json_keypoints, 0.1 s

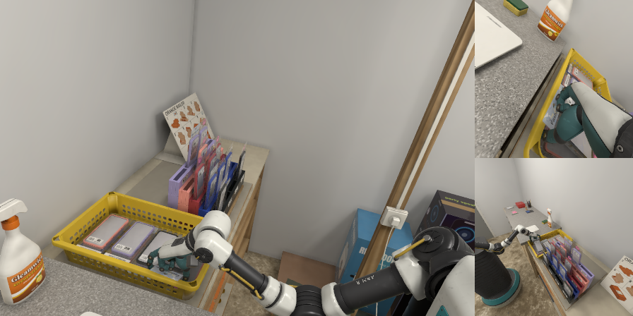R 619 -240 927, 0 0 -100, 100 -8 0, 58, tips 15 5 125, 21 42 63, 4 115 124, -10 38 59, -21 38 54. Base. Camera 422 382 1650, 9 -89 -45, -98 -17 13
{"arm": {"points": [618.7, -239.8, 1046.9, 580.0, -236.7, 926.8, 657.9, -243.3, 927.1], "thumb": [15.0, 5.2, 124.5], "index": [20.6, 42.3, 63.4], "middle": [4.0, 114.6, 124.0], "ring": [-10.3, 37.5, 58.8], "little": [-21.4, 37.6, 54.2]}, "base": [0.0, 0.0, 0.000]}

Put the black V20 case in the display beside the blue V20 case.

{"arm": {"points": [618.6, -239.9, 1047.2, 581.1, -236.9, 927.0, 656.9, -243.3, 927.3], "thumb": [15.0, 10.7, 124.5], "index": [20.7, 41.9, 63.7], "middle": [4.1, 110.1, 125.0], "ring": [-10.2, 37.8, 59.1], "little": [-20.6, 37.4, 54.4]}, "base": [0.0, -0.1, 0.000]}
